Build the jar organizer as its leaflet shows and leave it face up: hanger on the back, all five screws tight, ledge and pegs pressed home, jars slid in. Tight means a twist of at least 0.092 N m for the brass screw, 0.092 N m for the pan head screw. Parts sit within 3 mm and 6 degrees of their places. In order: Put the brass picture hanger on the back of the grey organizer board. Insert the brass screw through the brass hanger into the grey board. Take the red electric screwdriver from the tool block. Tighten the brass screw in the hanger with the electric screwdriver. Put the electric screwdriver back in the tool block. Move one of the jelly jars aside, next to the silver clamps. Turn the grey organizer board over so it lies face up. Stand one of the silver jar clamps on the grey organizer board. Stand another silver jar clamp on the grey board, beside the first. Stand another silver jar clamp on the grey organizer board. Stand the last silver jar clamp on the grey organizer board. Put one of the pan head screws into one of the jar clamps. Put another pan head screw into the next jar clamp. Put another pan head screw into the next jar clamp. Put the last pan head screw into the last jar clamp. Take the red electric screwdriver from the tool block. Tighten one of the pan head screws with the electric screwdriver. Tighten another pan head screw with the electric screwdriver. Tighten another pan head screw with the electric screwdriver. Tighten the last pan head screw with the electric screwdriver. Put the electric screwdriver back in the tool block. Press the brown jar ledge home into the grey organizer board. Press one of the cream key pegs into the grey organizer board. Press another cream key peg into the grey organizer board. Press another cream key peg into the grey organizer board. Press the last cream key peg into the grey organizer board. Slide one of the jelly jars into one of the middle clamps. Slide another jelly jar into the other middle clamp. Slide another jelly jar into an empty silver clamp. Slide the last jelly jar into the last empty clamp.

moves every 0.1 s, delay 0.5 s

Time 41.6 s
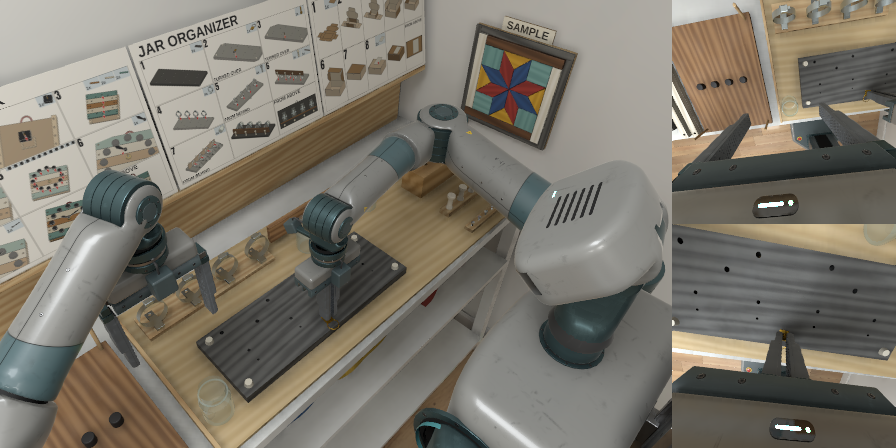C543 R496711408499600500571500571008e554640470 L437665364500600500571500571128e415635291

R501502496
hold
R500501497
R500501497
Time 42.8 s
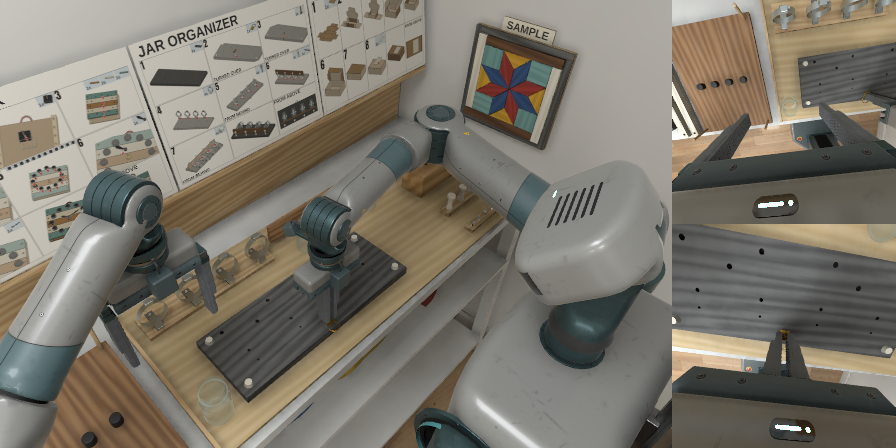C543 R496711406500600501571500571008e553640469 L437665364500600500571500571128e415635291

hold
R500502502
R500502502
R501501503
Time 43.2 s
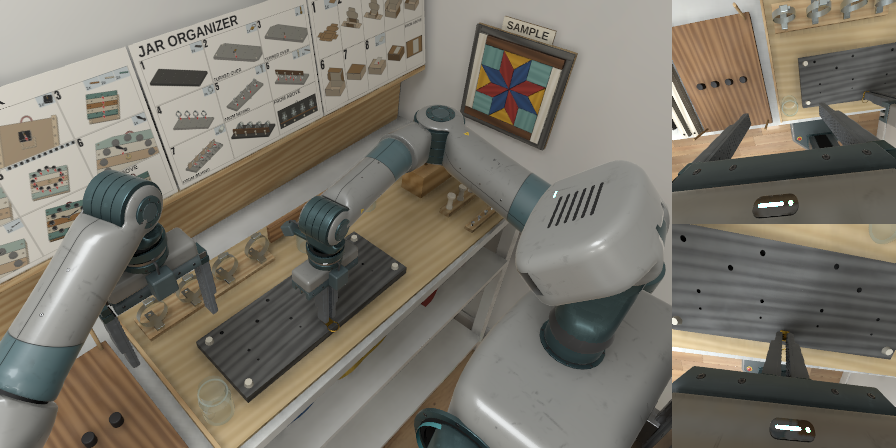C543 R495711406500600500571500571008e553640469 L437665364500600500571500571128e415635291

hold
R502502503
hold
R502501502
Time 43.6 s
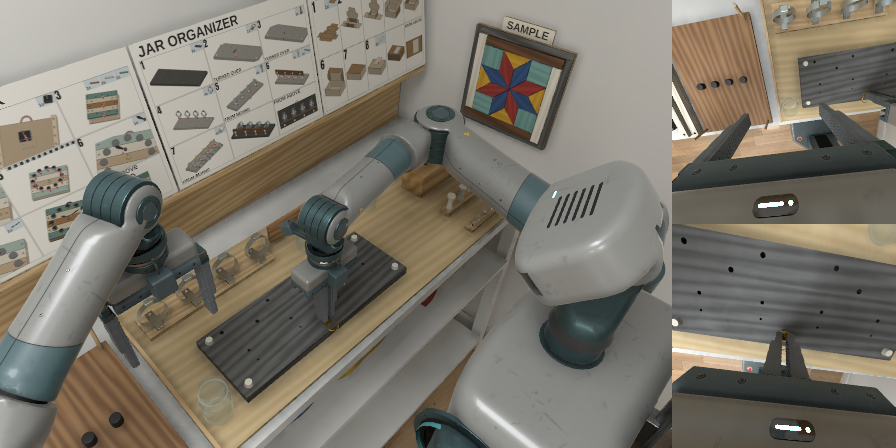C543 R495711407500600500571500571008e553640469 L437665364500600500571500571128e415635291

R503501502
R503502502
R504502502
hold
